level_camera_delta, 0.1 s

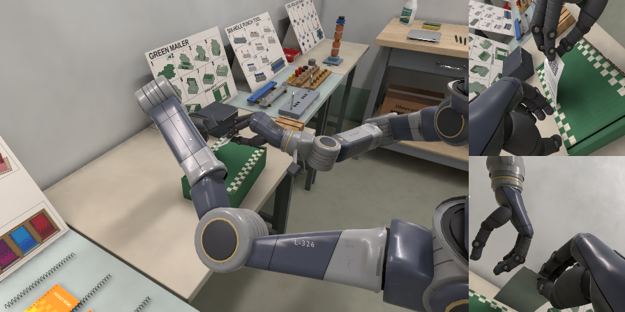R -3 439 694, -79 50 35, -45 -87 20, 0, tips 15 41 123, 20 52 125, 4 52 125, -12 46 121, -28 49 109. L -102 465 650, -10 99 5, -43 0 -90, 30, tips 15 -25 125, 21 -69 125, 4 -69 126, -12 -70 122, -27 -72 109. Base. Camera 1402, 0 59 81, 100 0 0

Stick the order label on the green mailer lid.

R502512499500501500500t501512495i500492496m500497498r500500500l500500500 L504500509500500499499t500500500i500500500m500501499r500500500l500499500 B500500500
